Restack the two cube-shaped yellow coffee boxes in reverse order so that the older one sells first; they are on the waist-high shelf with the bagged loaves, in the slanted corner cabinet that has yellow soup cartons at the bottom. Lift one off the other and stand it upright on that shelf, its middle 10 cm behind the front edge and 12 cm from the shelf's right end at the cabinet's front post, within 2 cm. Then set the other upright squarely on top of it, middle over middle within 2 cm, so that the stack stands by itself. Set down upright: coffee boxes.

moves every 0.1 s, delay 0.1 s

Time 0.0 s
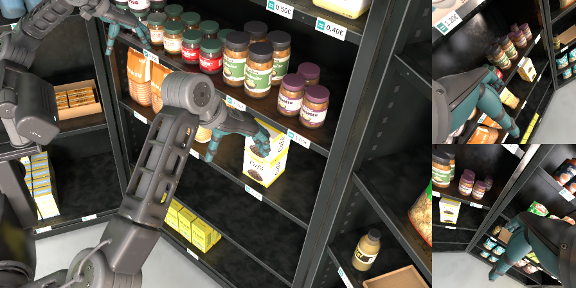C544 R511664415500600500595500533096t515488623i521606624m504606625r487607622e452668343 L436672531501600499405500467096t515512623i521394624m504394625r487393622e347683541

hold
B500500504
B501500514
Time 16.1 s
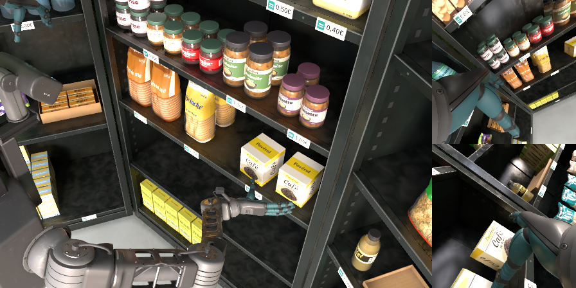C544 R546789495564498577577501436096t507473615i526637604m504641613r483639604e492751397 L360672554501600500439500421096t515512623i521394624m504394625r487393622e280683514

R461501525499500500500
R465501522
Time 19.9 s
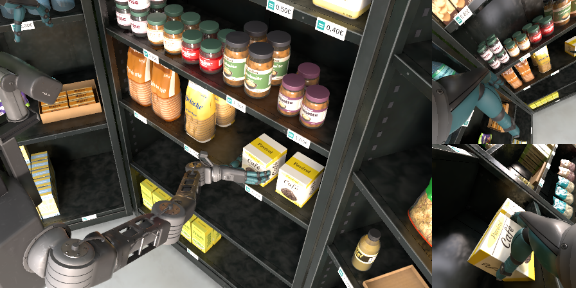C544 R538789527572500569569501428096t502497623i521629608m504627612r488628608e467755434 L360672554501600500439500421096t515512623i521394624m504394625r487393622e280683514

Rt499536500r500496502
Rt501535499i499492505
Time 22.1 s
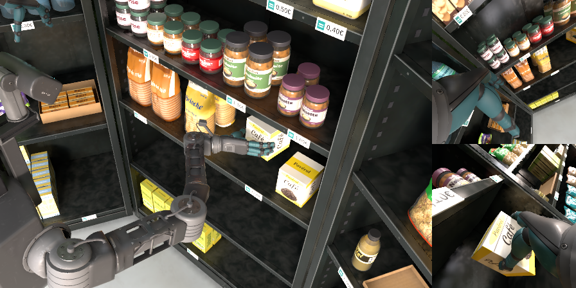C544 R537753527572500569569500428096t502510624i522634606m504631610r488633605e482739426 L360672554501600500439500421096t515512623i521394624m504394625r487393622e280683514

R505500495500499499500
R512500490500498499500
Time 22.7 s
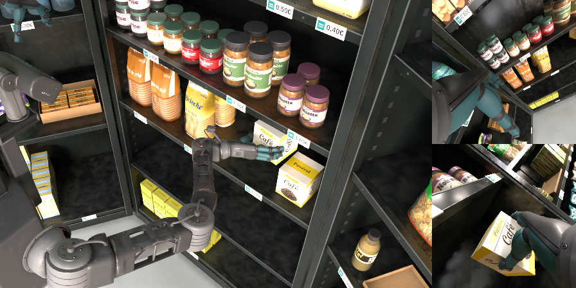C544 R547753519567500574574501433096t502510624i522634605m504631610r488633605e491738412 L360672554501600500439500421096t515512623i521394624m504394625r487393622e280683514

R537499470501496500500
R534500472
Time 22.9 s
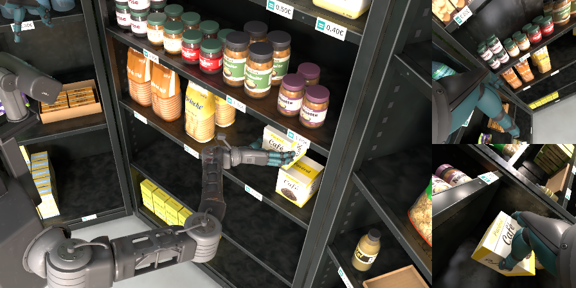C544 R555753512564499577577502436096t502510624i522634605m504631610r488633605e494737405 L360672554501600500439500421096t515512623i521394624m504394625r487393622e280683514

R527503478
R521507483
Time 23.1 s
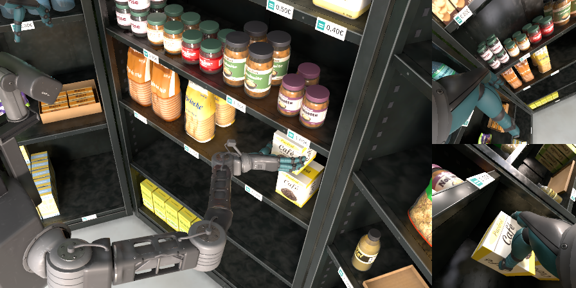C544 R562753507563499577577502437096t502510624i522634605m504631610r488633605e496737401 L360672554501600500439500421096t515512623i521394624m504394625r487393622e280683514

R513509490
R507510494
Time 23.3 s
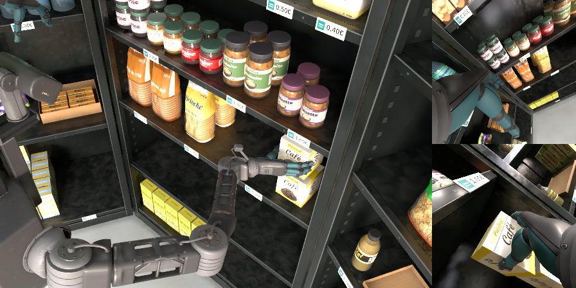C544 R566754504563499577577502437096t502510625i522634605m504632610r488633605e496738399 L360672554501600500439500421096t515512623i521394624m504394625r487393622e280683514

R502508499
R501505500
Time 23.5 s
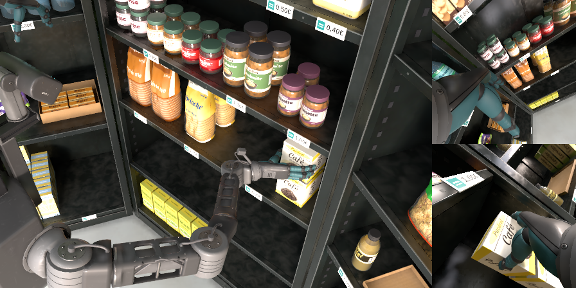C544 R567757503563499577577502437096t502510625i522634605m504632610r488633605e496738399 L360672554501600500439500421096t515512623i521394624m504394625r487393622e280683514

hold
R500500500
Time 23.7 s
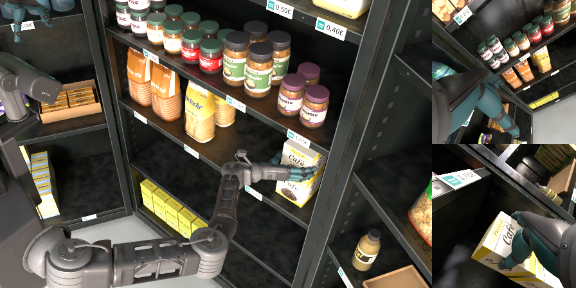C544 R567757503564499577577502436096t502510625i522634605m504632610r488633605e496738399 L360672554501600500439500421096t515512623i521394624m504394625r487393622e280683514

hold
hold
Rt501510501i501504496m500508496r499506495
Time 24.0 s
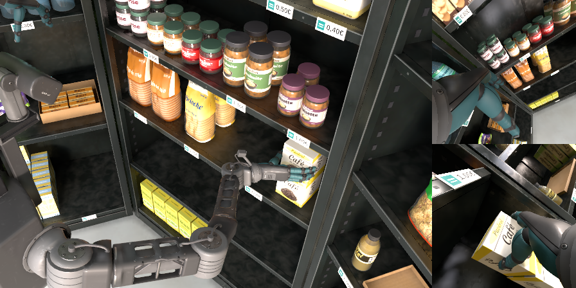C544 R567757503564499577577502436096t502510625i522634605m504632610r488633605e496738399 L360672554501600500439500421096t515512623i521394624m504394625r487393622e280683514

Rt502488499i503507494m500502501r497505497
Ri505506495m501499503r495503499
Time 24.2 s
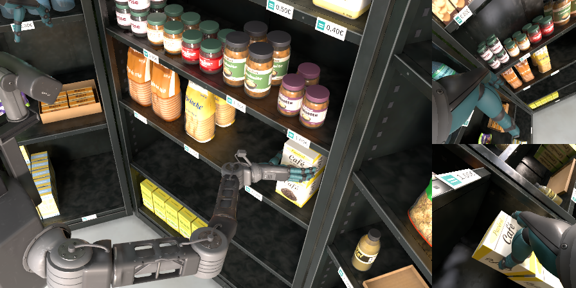C544 R567757503564499577577502436096t502509625i523639601m504637608r487639601e496738399 L360672554501600500439500421096t515512623i521394624m504394625r487393622e280683514

Rt503489499i505502499m501496505r495499503
Rt504495499i500498502m501496505r499501501
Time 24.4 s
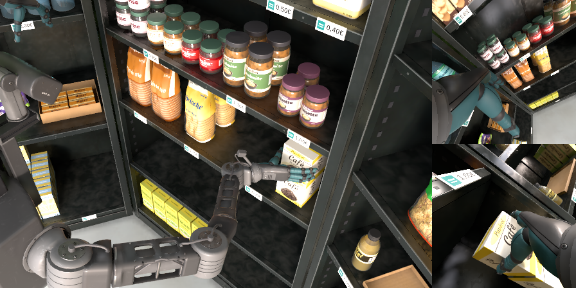C544 R567757503564499577577502436096t504499624i526642599m504634612r483638602e496738399 L360672554501600500439500421096t515512623i521394624m504394625r487393622e280683514

Rt505498501i498496504m500498504r502501500
Rt505498501i497497503m500502501
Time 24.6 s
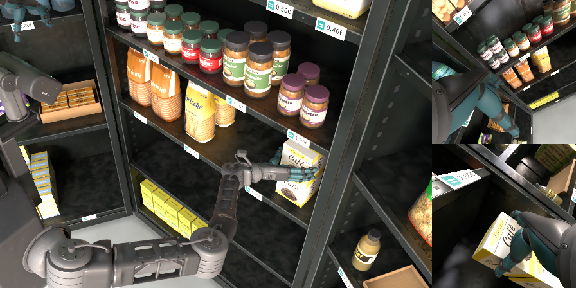C544 R567757503564499577577502436096t507496624i525639601m505633614r484639602e496738399 L360672554501600500439500421096t515512623i521394624m504394625r487393622e280683514

Rt506496500m499507496r502500499
Rt511493499m499512491
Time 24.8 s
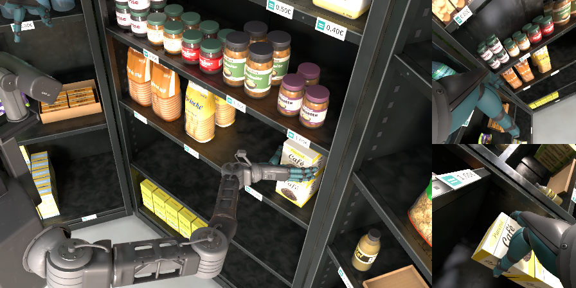C544 R567757503564499577577502436096t511495625i524638603m504637613r485639602e496738399 L360672554501600500439500421096t515512623i521394624m504394625r487393622e280683514

Rt510494499m499508494r500499500
Rt504497500i501499501m500500502r499500501
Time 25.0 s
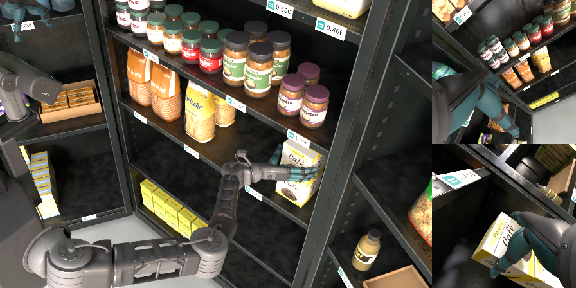C544 R567757503564499577577502436096t518490624i524638603m504644607r485639602e496738399 L360672554501600500439500421096t515512623i521394624m504394625r487393622e280683514

Rt499500500m500496505r499499503
R499500499i501500501m500497505
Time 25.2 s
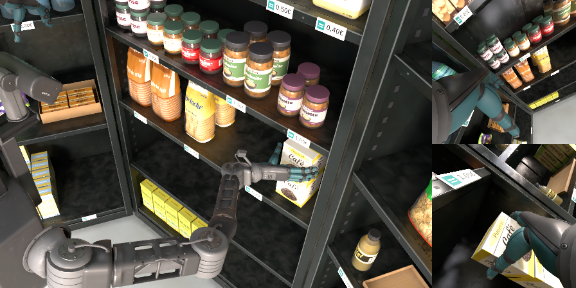C544 R567757503564499577577502436096t518490624i524637603m504642611r485639603e496738399 L360672554501600500439500421096t515512623i521394624m504394625r487393622e280683514

R495500493t498500500r499499501
R490500485t499500500i501500500r499500500
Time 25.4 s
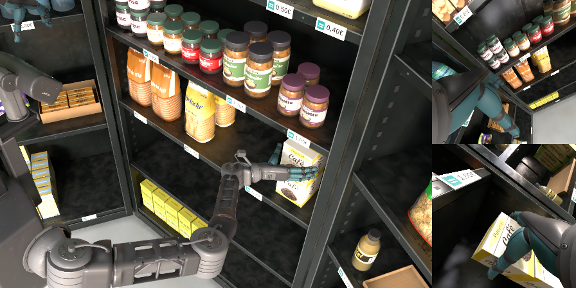C544 R566757502564499577577502436096t517490624i525638603m504641612r484638604e496738398 L360672554501600500439500421096t515512623i521394624m504394625r487393622e280683514

R482500475
R476500468i501502498e508493465
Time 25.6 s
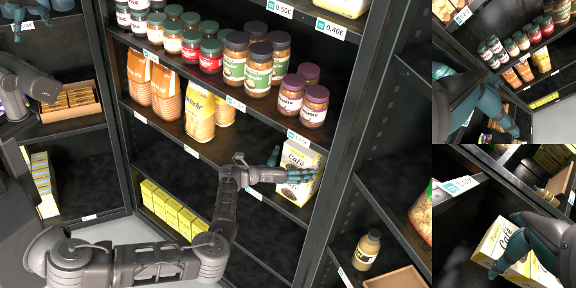C544 R562757497564499577577502436096t517490624i525636606m504641613r484638604e497738392 L360672554501600500439500421096t515512623i521394624m504394625r487393622e280683514

R475499466i501504496
R478498469
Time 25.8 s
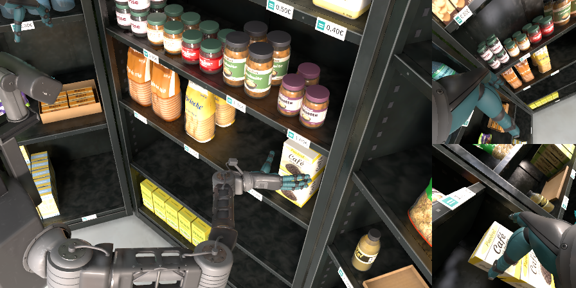C544 R557757490564499577577502436096t517490624i526638603m504641613r484638604e499736385 L360672554501600500439500421096t515512623i521394624m504394625r487393622e280683514

R483499477i500501499
R488500484
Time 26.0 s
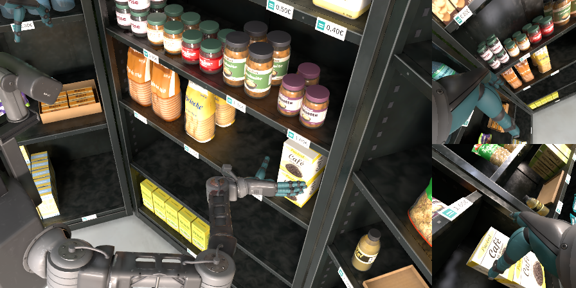C544 R553757485564499577577502436096t517490624i526639602m504641613r484638604e499736379 L360672554501600500439500421096t515512623i521394624m504394625r487393622e280683514

R493500491
R496500495
